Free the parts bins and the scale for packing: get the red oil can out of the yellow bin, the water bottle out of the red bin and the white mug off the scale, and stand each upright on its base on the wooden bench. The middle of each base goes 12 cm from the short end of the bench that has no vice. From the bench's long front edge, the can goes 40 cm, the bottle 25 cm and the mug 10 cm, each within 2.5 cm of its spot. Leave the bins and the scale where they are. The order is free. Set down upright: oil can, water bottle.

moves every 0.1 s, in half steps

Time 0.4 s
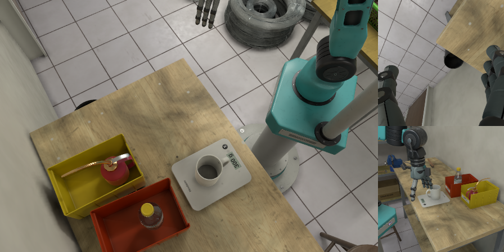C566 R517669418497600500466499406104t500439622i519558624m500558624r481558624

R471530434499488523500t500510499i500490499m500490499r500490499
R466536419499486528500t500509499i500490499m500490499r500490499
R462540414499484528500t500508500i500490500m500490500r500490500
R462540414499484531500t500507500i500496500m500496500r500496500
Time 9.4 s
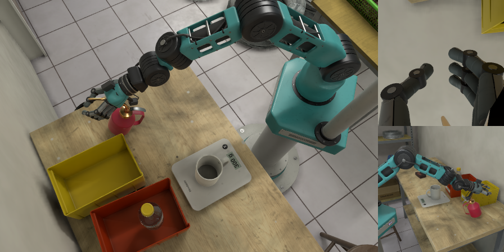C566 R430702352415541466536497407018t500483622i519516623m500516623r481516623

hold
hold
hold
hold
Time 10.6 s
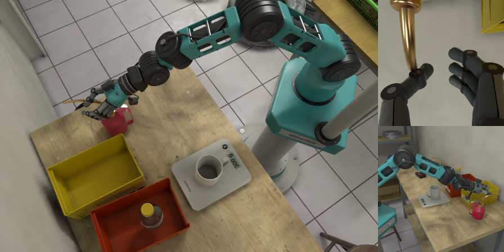C566 R430702352416541466536497407018t500483622i519516623m500516623r481516623

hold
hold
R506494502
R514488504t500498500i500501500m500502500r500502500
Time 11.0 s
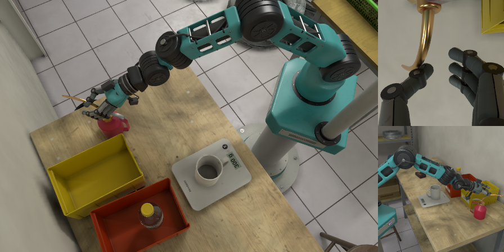C566 R430702352416541466536497407018t500483622i519516623m500516623r481516623

R523482508500502500500t500494500i500505500m500505500r500505500
R531480510500506500500t500491500i500508500m500508500r500508500
R549484512500512500500t500489500i500511500m500510500r500510500
R567490514502518501500t500488500i500511500m500511500r500512500
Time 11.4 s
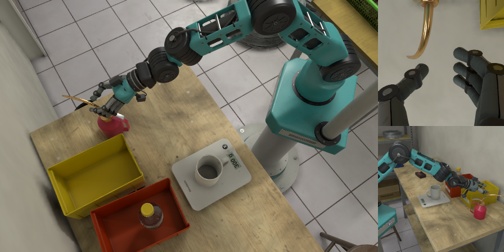C566 R436698354415541468533497406029t500477622i519521623m500521623r481521623

R575502512502522501500t500488500i500512500m500512500r500512500
R576516511502524501500t500488500i500512500m500512500r500512500
R571530507502524501500t500488500i500512500m500512500r500512500
R564542508503524499500
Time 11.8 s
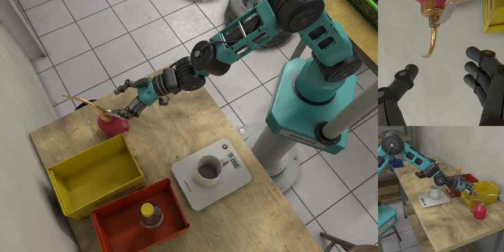C566 R452699356410541483518498402056t500464622i519535623m500535623r481535624

R551554506503524499500
R534562503502522501500
R519552500502514501500
R507538500502506501500
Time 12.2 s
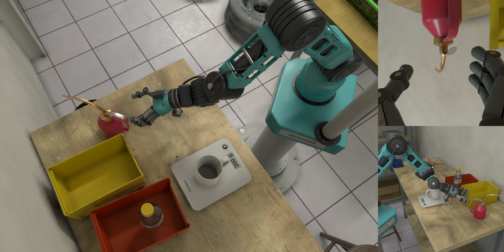C566 R461711357409541498502499400068t500458622i519541623m500541623r481541623

R502520501
hold
R500500500
hold
R498500499
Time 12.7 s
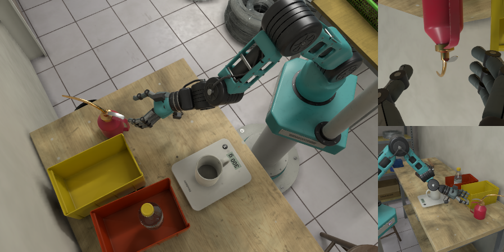C566 R462714357408540499501500400069t500458622i519541623m500541623r481542623

R486500500
R471500501
R458500499
R452500498
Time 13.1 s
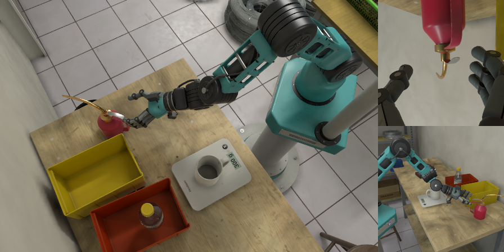C566 R458715357409540499501500400069t500458622i519541623m500541623r481542623

R449502498
R452506498
R453514496
R457522494
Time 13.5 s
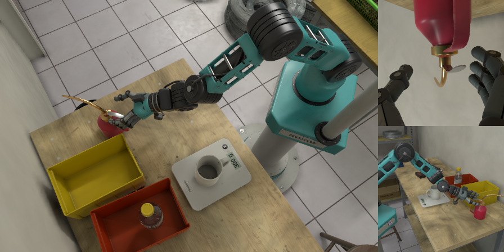C566 R446716357409540499501500400069t500458622i519541623m500541623r481542623

R464528493
R472532492t500501500i500499500m500499500r500499500
R479528492
R485522493
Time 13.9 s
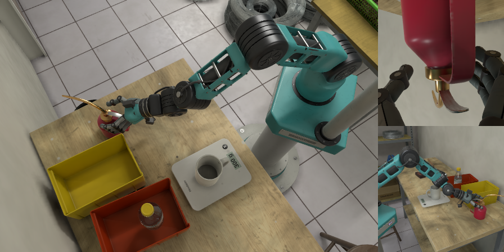C566 R439722355409540499501500400068t500458622i519541623m500541623r481541623

hold
R498504499
hold
Rt500502500i500497500m500496500r500497500
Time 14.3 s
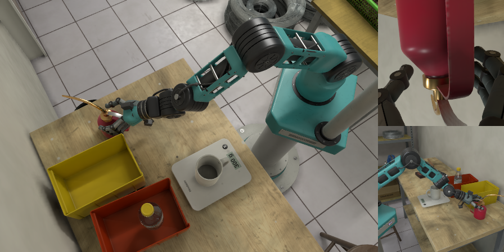C566 R438724355409540499501500400067t500458622i519541623m500541623r481541623

Rt500506500i500493500m500493500r500494500
Rt500509500i500490500m500490500r500491500
Rt500510500i500501500m500489500r500489500
Rt500508500i500502500m500488500r500488500
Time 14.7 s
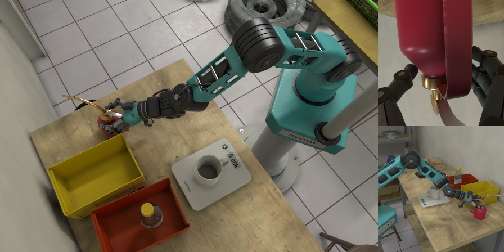C566 R438724355408540499501500400051t500465622i519537623m500531623r481533623

Rt500507500i500502500m500488500r500488500
Rt500509500m500488500r500488500
Rt500511500m500495500r500494500
Rt500499500m500501500r500494500
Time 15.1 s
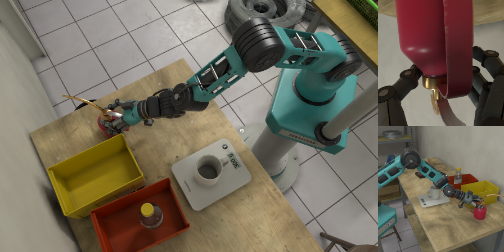C566 R438724355408540499501500400036t500471623i519539623m500523624r481520624

Rt500504499i500498500m500496499r500498499
R498500499t500511497i500494500m500491498r500495498
Rt500519494i500491499m500488496r500493497
R500494500t500519494i500491500m500489497r500493498
R500484500t500519494i500491499m500488497r500492498
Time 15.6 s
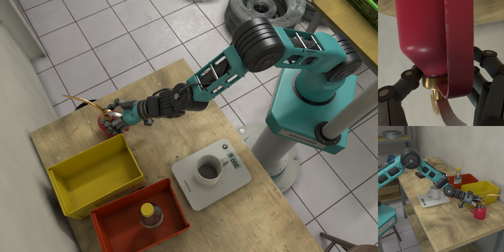C566 R438723355409540499501500400034t500473622i519537623m500522623r481518623

R500472500
R500466500t500517495m500487497r500492498
R500472500
R500484500
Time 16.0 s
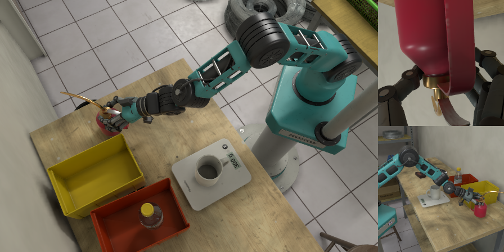C566 R438719355409540499501500400032t500474621i519536623m500522623r481517623

hold
hold
hold
R487500499498488499500
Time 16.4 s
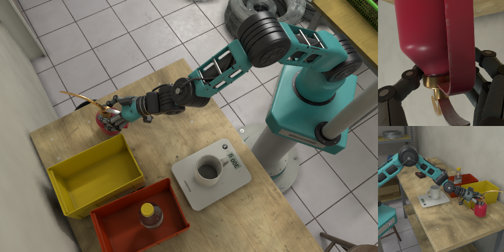C566 R438717355409540499501500400032t500474621i519536623m500521623r481517623

R473500497498474496500
R466502497496466495500
R465506495495464497500
R473514497497466498500
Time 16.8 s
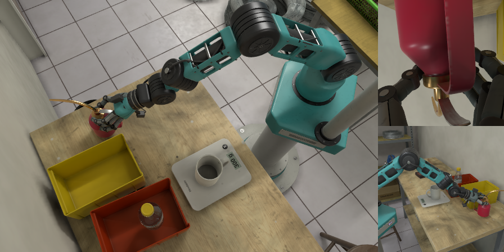C566 R432718354412542478522497403032t500474621i519535623m500521624r481517623

R482522498497474498500
R491522499498484499500
R497518501
hold
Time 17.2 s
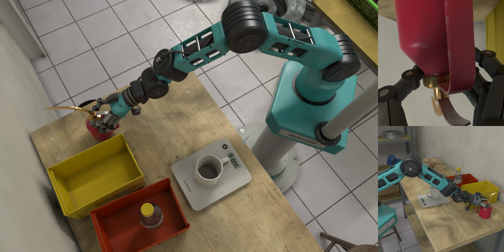C566 R429723353416543467535496406032t500474621i519535623m500521624r481517623

R502504501
hold
hold
R501500498t500509498i500496500m500493498r500496499
R500500496t500499500i500499500m500499500r500499500
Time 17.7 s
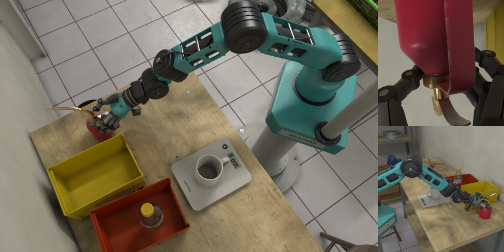C566 R429723353416543467535496406032t500474621i519535623m500521624r481517623

Ri500501500m500501500r500501500
Ri500501500
Rt500500499i500502500m500501500r500501500
Rt500499500m500501500r500501500
Rt500495500i500505500m500505500r500505500
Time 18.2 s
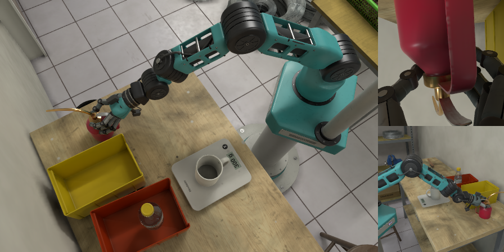C566 R429723353416543467535496406037t500472621i519537623m500524624r481519623

Rt500492500i500508500m500513499r500514499
Rt500489500i500510500m500516499r500518500
Rt500488500i500511500m500514499r500517500
R502500501i500507500r500511500
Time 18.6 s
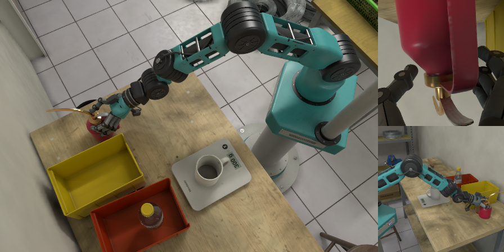C566 R429723353416543467535496406061t500462622i519548623m500538623r481536623

R508492503i500503500m500504500
R517482506i500499500m500501500
R530468509i500498500
R541456514i500497500r500501500
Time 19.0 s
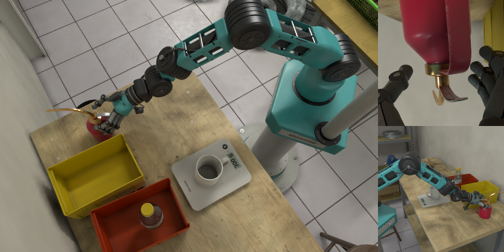C566 R432721354416543467535496406069t500458621i519550623m500542623r481541623

R556442517500498500500i500497500
R566432516500494500500t500501500i500499500m500498500r500498500
R572428510t500504500i500497500m500495500r500495500
R573428504503496499500i500493500m500495500
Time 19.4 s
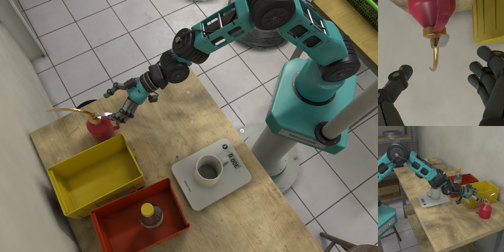C566 R446706357417542465537496407067t500458621i519547623m500540623r481539623

R575430491503494499500i500490500m500495500r500495500
R573434482500494500500i500489500m500496500r500496500
R574440466500494500500i500495500m500497500
R572448451t500502500i500495500
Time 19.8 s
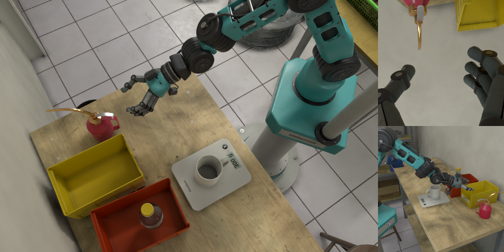C566 R460693354418542462540497408060t500461621i519537623m500535623r481535623

R565460435503496499500t500503500
R560468424503494499500t500504500
R556476417500494500500t500504500m500497500r500497500
R555484414500496500500t500501500m500499500r500499500
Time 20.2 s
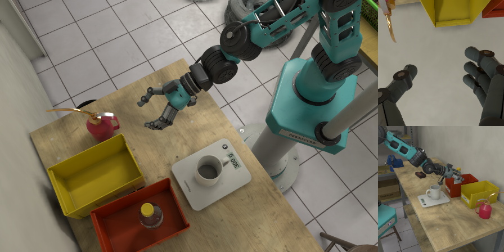C566 R475684337419543459544498410055t500464621i519534623m500534623r481534623

R552492412502496501500t500501500
R548496410502494501500r500501500
R545502408
R542510408500496500500
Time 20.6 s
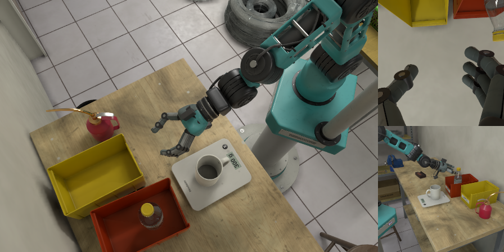C566 R486683318421543457547499412054t500464621i519534623m500533623r481533623

R537516405500494500500
R533520404500494500500
R523524408502496501500
R509524415502496501500
